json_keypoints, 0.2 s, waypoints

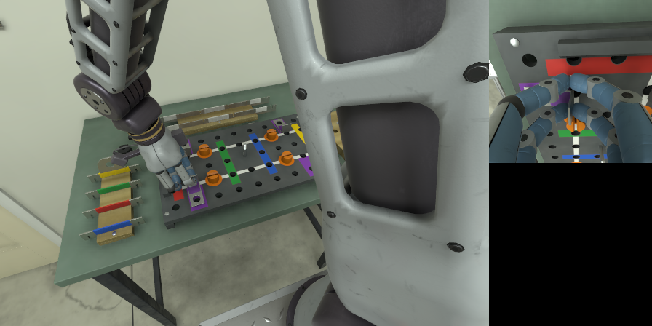R 662 178 42, -1 -22 -98, 100 -3 0, 0, tips 18 -7 146, 18 7 146, -18 8 147, -18 -8 147. Camera 300 163 461, 64 -23 -73, -34 -94 0
{"arm": {"points": [662.8, 204.4, 159.0, 651.9, 178.4, 41.9, 671.9, 177.9, 41.9], "thumb": [18.5, -6.7, 145.7], "index": [18.4, 6.5, 145.6], "middle": [-18.4, 7.8, 146.8], "ring": [-18.4, -7.5, 147.1]}}

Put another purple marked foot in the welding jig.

{"arm": {"points": [662.8, 203.4, 147.9, 651.6, 177.5, 30.8, 672.2, 176.9, 30.8], "thumb": [18.5, -5.7, 144.8], "index": [18.4, 4.1, 145.4], "middle": [-18.4, 1.8, 144.6], "ring": [-18.4, -1.4, 144.8]}}
